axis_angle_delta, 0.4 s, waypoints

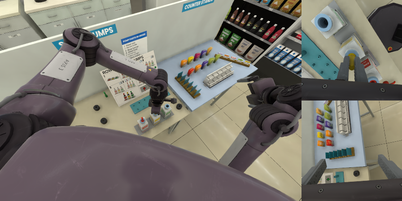R 493 -290 1192, 64 0 -77, -58 -65 -49, 110. L 400 78 950, 0 0 -100, -99 -14 0, 10. Base. Camera 118 21 1581, 48 16 -87, 31 -95 0

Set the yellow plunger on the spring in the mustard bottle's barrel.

right position: 0.1 0.0 0.0
left position: 0.0 0.0 0.0; rotation: -0.99 -0.12 0.02 0.4; gripper: 3.1
base: 0.0 0.0 0.0
